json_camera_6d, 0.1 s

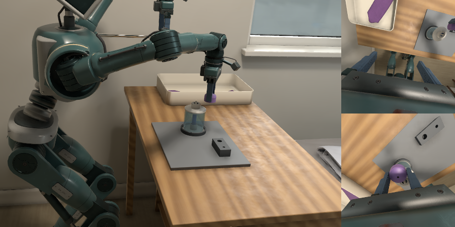R 150 -66 1556, -6 92 39, -27 37 -89, 44. L -28 -337 1676, -7 92 39, 19 39 -90, 110. Base. Camera 691, 7 -92 -39
{"right": {"position": [0.150, -0.066, 1.556], "rotation": [0.962, 0.162, -0.221, -0.266, 0.365, -0.892], "gripper": 0.044}, "left": {"position": [-0.028, -0.337, 1.676], "rotation": [0.980, -0.007, 0.199, 0.186, 0.392, -0.901], "gripper": 0.110}, "base": [0.000, 0.000, 0.000]}

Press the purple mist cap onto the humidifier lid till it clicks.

{"right": {"position": [0.114, -0.073, 1.555], "rotation": [0.961, 0.167, -0.219, -0.266, 0.364, -0.893], "gripper": 0.034}, "left": {"position": [-0.028, -0.337, 1.676], "rotation": [0.980, -0.007, 0.199, 0.186, 0.393, -0.901], "gripper": 0.110}, "base": [0.000, 0.000, 0.000]}
